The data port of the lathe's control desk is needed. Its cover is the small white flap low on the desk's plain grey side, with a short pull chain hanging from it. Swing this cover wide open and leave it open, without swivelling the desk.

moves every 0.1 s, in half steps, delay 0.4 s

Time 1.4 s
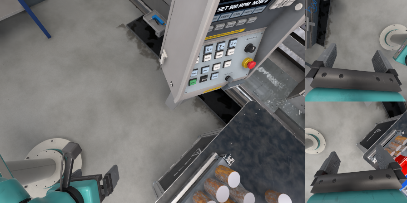C570 R472614234523592532596472510094 L357607323546589503442533425094

hold
R500504511499498497500
R501508530496494494495
R503514553492492488500
R506518569489488483495
R506522584488484480500
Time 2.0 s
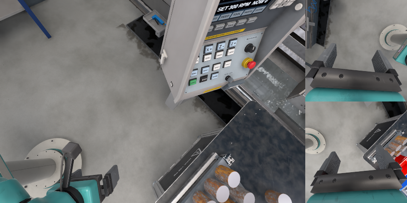C570 R472615236524592532595471512090 L357607323546589503442533425094

R508524595487482478495
R511526601484482475500
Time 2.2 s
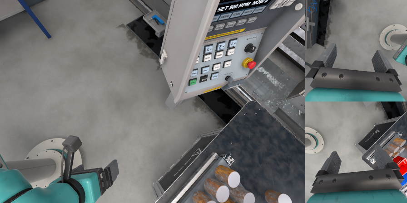C570 R473616242528592529593467516085 L357607323546589503442533425094

R511526601484480475495
R512526597484480475500
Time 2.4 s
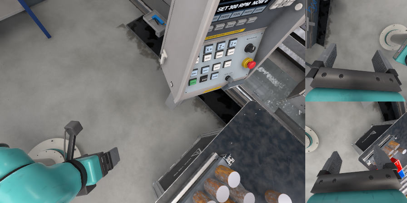C570 R474618249531591527590463522084 L357607323546589503442533425094

R514526597485480473495
R513526593485480473500
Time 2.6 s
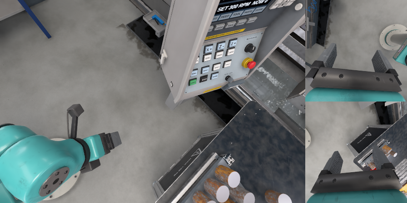C570 R475622263539589523583455533075 L357607323546589503442533425094

R516524587486480475495
R517524584486480475500
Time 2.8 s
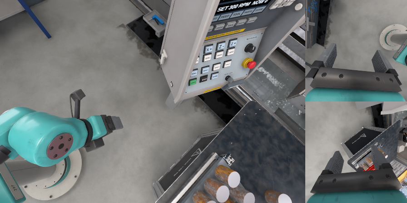C570 R477625274546586520575450543070 L357607323546589503442533425094

R518522582485480473496
R519522580485480473500
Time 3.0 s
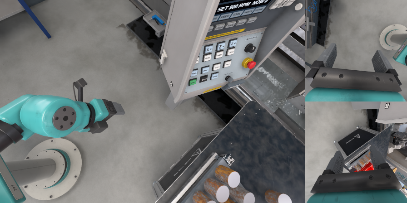C570 R478627282551584519569447549069 L357607323546589503442533425094

R519522578484480475495
R521520573484480475500
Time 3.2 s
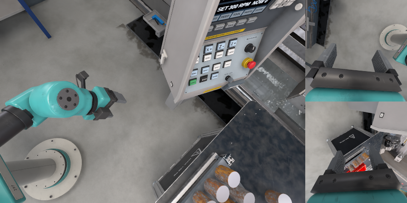C570 R480629291557580519560444557064 L357607323546589503442533425094

R523520569484480475495
R524520567484480475500
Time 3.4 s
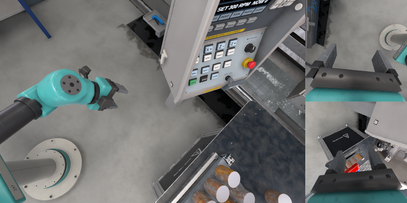C570 R483632302565574518547442567056 L357607323546589503442533425094

R523518562485480473495
R525518559485480473500
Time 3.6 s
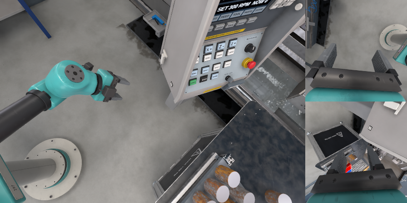C570 R485634310570569519536443574051 L357607323546589503442533425094

R525518557484480475497
R526520555484480475500
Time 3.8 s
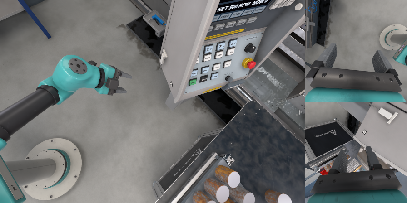C570 R487636316574565519528445579050 L357607323546589503442533425094

R526518551484480475500
R528516549485480473500
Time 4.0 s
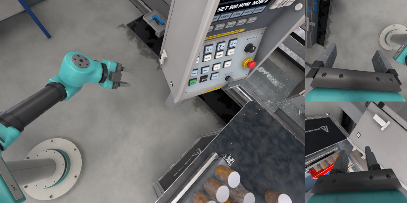C570 R490638322578558521516448584045 L357607323546589503442533425094

R528516545487480473500
R529516541486480475500
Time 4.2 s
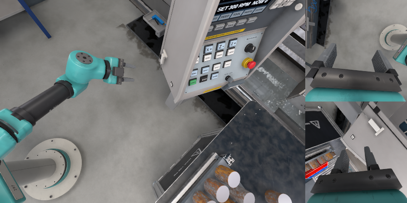C570 R494641330583551524502454589042 L357607323546589503442533425094

R531514537484480475500
R529514535484480475500
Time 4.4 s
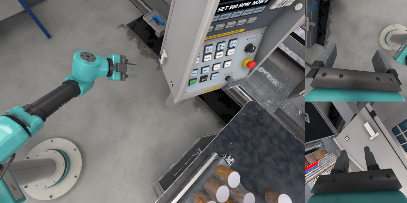C570 R496642334585546527494458591042 L357607323546589503442533425094

R533516532484478475500
R532514529484478475500
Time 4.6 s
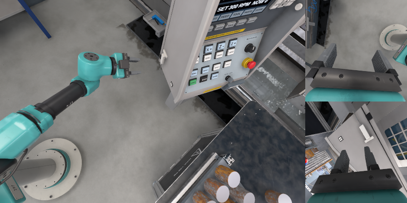C570 R499644339587539531483465592042 L357607323546589503442533425094

R532512527484480475500
R530512522486482475500
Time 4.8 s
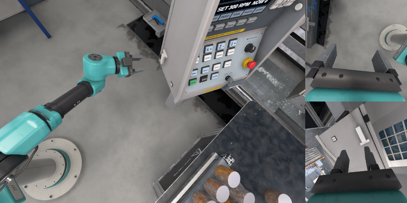C570 R503645342588533535473473593042 L357607323546589503442533425094

R526510516488484480500
R522508510491488486500
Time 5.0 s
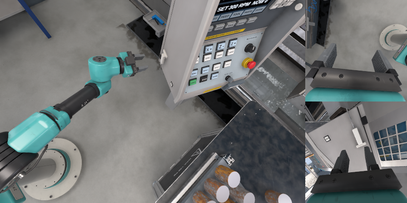C570 R507647347587526541461485591042 L357607323546589503442533425094

R512506507494492489500
R507502503
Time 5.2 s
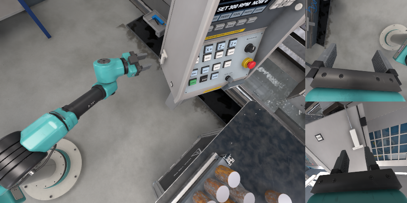C570 R509648348587522545456491589042 L357607323546589503442533425094

R504500500499498497500
R502500501500498500500
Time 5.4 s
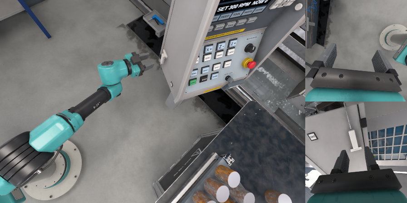C570 R512649350586519548452498588042 L357607323546589503442533425094

hold
R500502500500500500496
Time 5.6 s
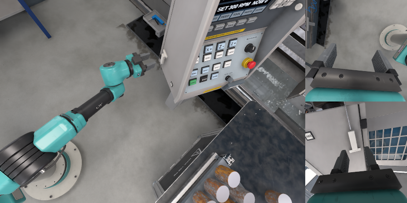C570 R513650350585518549450500587042 L357607323546589503442533425094

R507510503
R519522505500498500493
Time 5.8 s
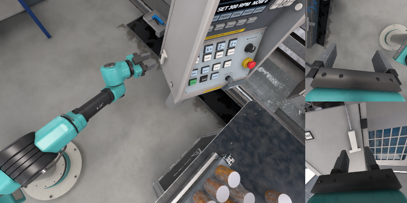C570 R513650350585517550450500586042 L357607323546589503442533425094

R532532510500496500500
R542538514501496498500
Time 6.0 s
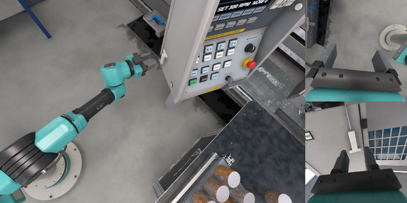C570 R513650350585517550450500586038 L357607323546589503442533425094

R540536518501496498500
R537526516502496501500
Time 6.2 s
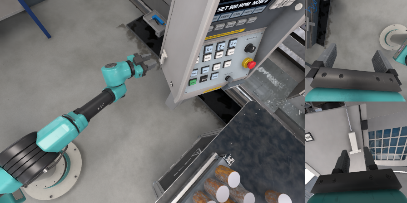C570 R516653351585517550449500586031 L357607323546589503442533425094

R525512514502496501500
R515508510
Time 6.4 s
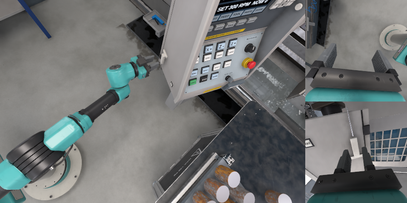C570 R521657353584517552447501585031 L357607323546589503442533425094

R507502505501498498500
hold
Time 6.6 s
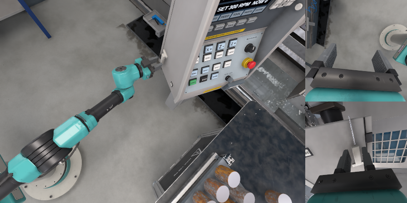C570 R524659354583517553446500584031 L357607323546589503442533425094

hold
R499500502500500500486
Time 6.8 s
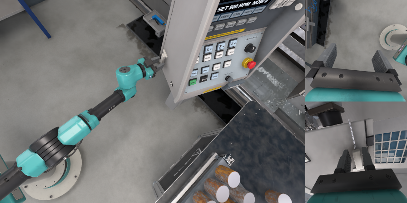C570 R526660355582517554445500584031 L357607323546589503442533425094

hold
hold
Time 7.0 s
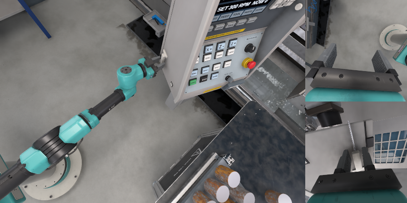C570 R526660355582517554445500583031 L357607323546589503442533425094

hold
R500498500
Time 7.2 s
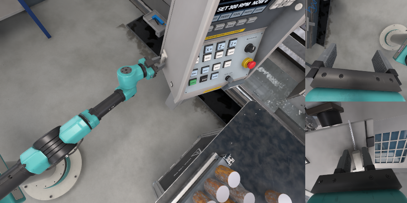C570 R526660355582517554445500583028 L357607323546589503442533425094

hold
hold
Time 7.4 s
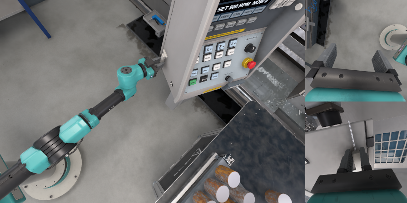C570 R526660355582517554445500583022 L357607323546589503442533425094

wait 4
R496496499500502500500
R491494496
R485494494499506497500
R481490493499510497500
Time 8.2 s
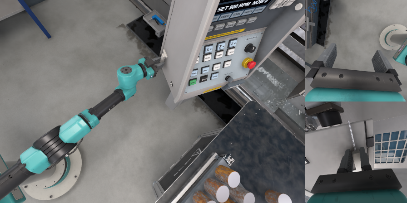C570 R526660355582517554445500583022 L357607323546589503442533425094

R477486493498514499500
R475482493497518501500
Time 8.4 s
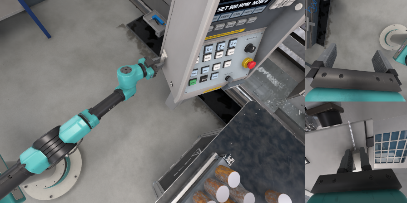C570 R525660355583518553446499584022 L357607323546589503442533425094

R478478491496522500500
R478474491496524500506
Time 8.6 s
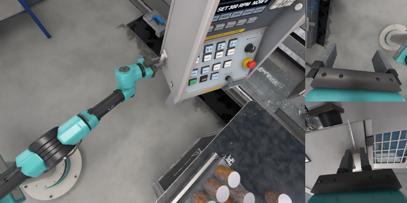C570 R524660354584517551448499586021 L357607323546589503442533425094

R479470492497520503500
R485468494496512505500
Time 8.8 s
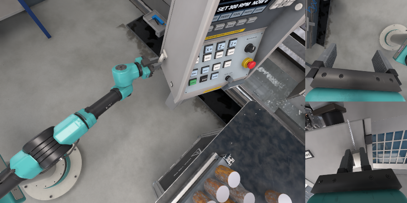C570 R521659354587519546453499588021 L357607323546589503442533425094

R491466496497506503500
R496464499499502504500
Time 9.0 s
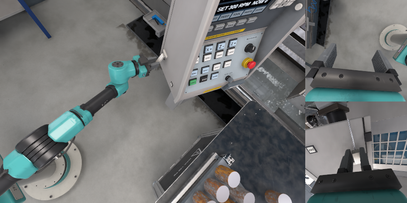C570 R518656352591521536463500593020 L357607323546589503442533425094

R502464501499500504500
R504464500499500504500
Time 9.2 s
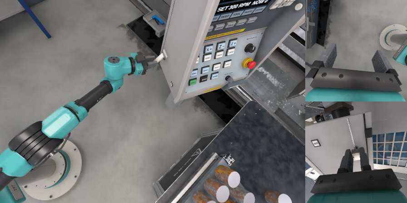C570 R515653352592524531468500595020 L357607323546589503442533425094

R508468501499500504500
R512476502499502504500
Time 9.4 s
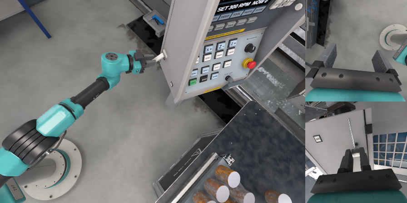C570 R514651351592525531468500595020 L357607323546589503442533425094

R514482503499500502500
R512488502499500502500
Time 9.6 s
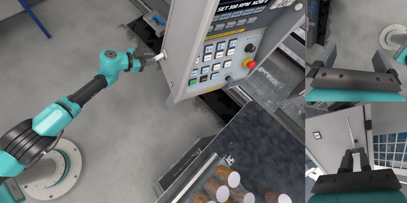C570 R514647351591528530468500595020 L357607323546589503442533425094

R510496502
R508500501501498498500
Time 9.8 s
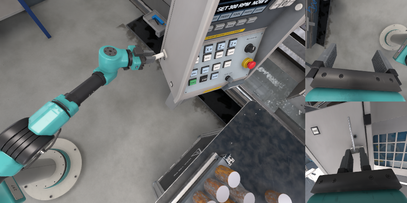C570 R514644352591530530469500595020 L356607323546589503442533425094

hold
hold
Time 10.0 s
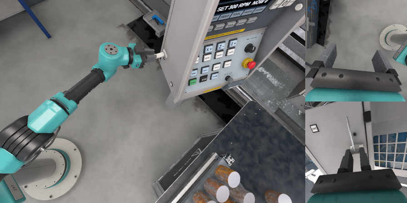C570 R515642352590532529470500595020 L356607323546589503442533425094

R507504498
hold
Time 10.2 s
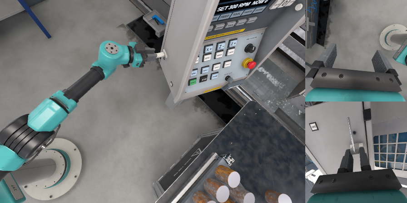C570 R515641352590532529469500595020 L357607323546589503442533425094

hold
hold
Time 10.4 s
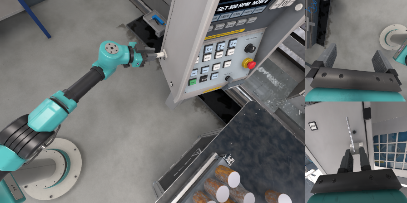C570 R515641352590532529469500595020 L357607323546589503442533425094

hold
hold
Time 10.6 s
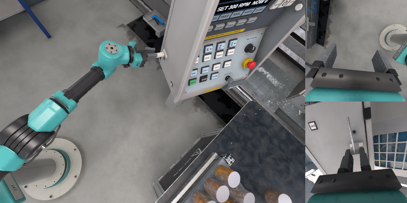C570 R515641352590531530469500595020 L357607323546589503442533425094

R504492500
R504478501501500496500
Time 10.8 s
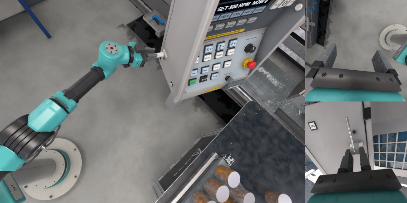C570 R515641352590531530469500595020 L357607323546589503442533425094

R506474502
R506480502
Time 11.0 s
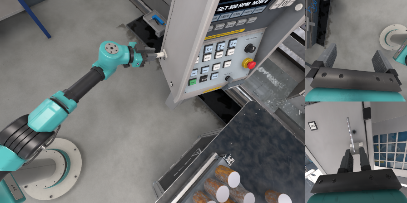C570 R515641352590531530469500595020 L357607323546589503442533425094

R502488501
R500494500501500498500
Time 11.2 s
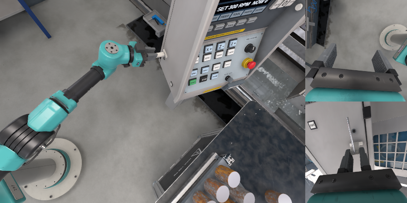C570 R516638352591530530469500595020 L357607323546589503442533425094

hold
hold
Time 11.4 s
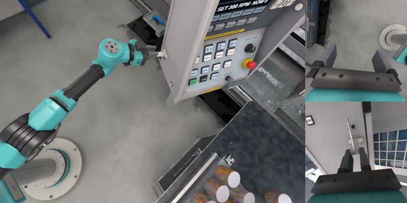C570 R516637352591530530469500595020 L357607323546589503442533425094

R500498500500500500516
hold
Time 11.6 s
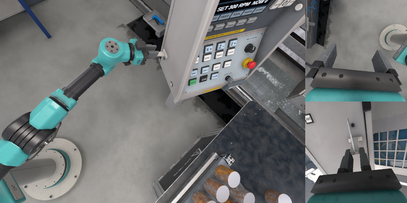C570 R516637352591530530469500595020 L357607323546589503442533425094

hold
hold
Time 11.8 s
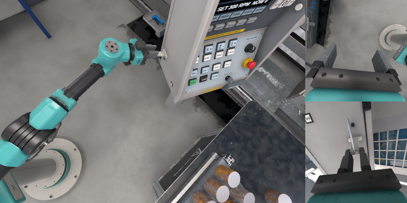C570 R516637352591530530469500595020 L357607323546589503442533425094

R497502501498500499517
R490492498
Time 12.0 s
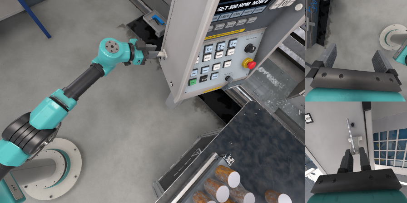C570 R516636352591529530469500595033 L357607323546589503442533425094

R481480493500500500527
R469466486
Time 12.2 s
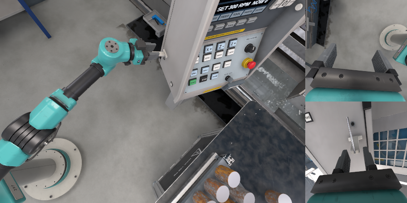C570 R516636352591529530469500595036 L357607323546589503442533425094

R456460485500498500532
R447450482
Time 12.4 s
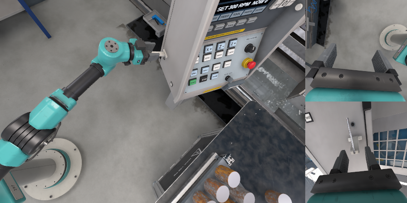C570 R515635352591529529469501595057 L357607323546589503442533425094

R445448481
R447450482
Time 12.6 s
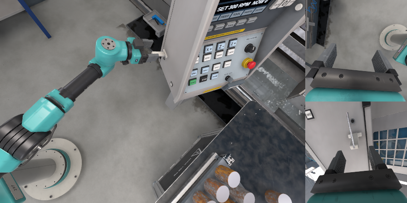C570 R512633351591529529469500595071 L357607323546589503442533425094

R455458483
R466468489
